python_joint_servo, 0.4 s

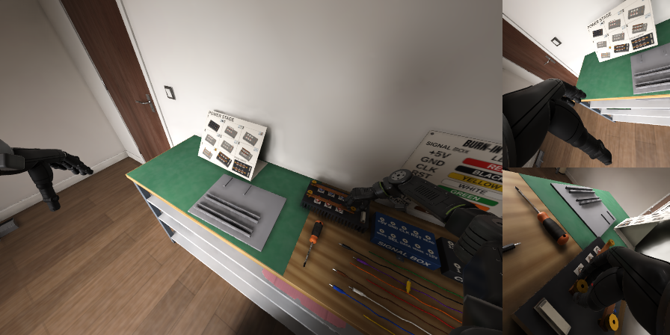R joints 55 64 -71 50 127 -67 -94, 498 -486 81, 0 0 -100, 46 89 0, 17, tips 12 22 105, 20 52 105, 6 51 105, -8 34 56, -18 33 50. L joints 157 84 -130 127 86 -80 42, 425 331 404, 0 0 -100, -100 0 0, 81, tips 13 10 103, 18 -89 104, 3 -90 105, -11 -90 102, -24 -88 86. Torso joints 836. Base. Camera 137 -11 663, 75 -10 -65, -13 -99 0
right.servo_j([0.958, 1.110, -1.245, 0.864, 2.211, -1.177, -1.636])
right.gripper.move(0.017)
right.move_thumb(0.012, 0.022, 0.105)
right.move_index(0.020, 0.052, 0.105)
right.move_middle(0.006, 0.051, 0.105)
right.move_ring(-0.008, 0.034, 0.056)
right.move_little(-0.018, 0.033, 0.050)
left.servo_j([2.733, 1.474, -2.271, 2.216, 1.497, -1.394, 0.732])
left.gripper.move(0.081)
left.move_thumb(0.013, 0.010, 0.103)
left.move_index(0.018, -0.089, 0.104)
left.move_middle(0.003, -0.090, 0.105)
left.move_ring(-0.011, -0.090, 0.102)
left.move_little(-0.024, -0.088, 0.086)
torso.move(0.836)
base.move(0.000, 0.000, 0.000)

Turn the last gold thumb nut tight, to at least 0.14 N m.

right.servo_j([0.957, 1.113, -1.245, 0.869, 2.211, -1.175, -1.634])
right.gripper.move(0.000)
right.move_thumb(0.013, 0.030, 0.103)
right.move_index(0.020, 0.050, 0.104)
right.move_middle(0.005, 0.049, 0.104)
right.move_ring(-0.008, 0.034, 0.053)
right.move_little(-0.018, 0.033, 0.048)
left.servo_j([2.733, 1.475, -2.271, 2.216, 1.497, -1.394, 0.731])
